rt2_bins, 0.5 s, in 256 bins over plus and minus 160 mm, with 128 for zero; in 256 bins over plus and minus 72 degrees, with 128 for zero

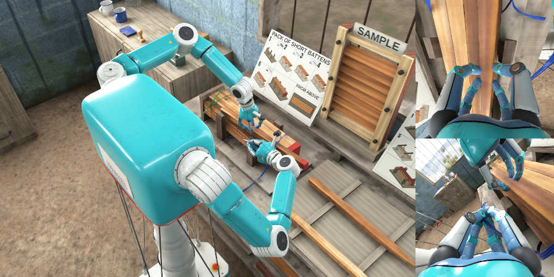R 400 -53 1017, 8 97 -24, 15 -25 -96, 0, tips 0 -4 125, 7 0 126, 0 4 127, -7 0 127. L 482 29 996, 17 -11 -98, -70 -71 -4, 28, tips 0 25 122, 16 0 122, 0 -16 122, -25 0 123. Base. Camera -320 -792 2093, 40 58 -71, 79 -62 -6

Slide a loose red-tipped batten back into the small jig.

0 128 128 128 128 128 128 255 128 128 128 128 128 128 128 128 128 128 128 128 137 135 136 137 117 128 230 128 128 128 128 128 128 128 128 128 128 128 128 128 128 128
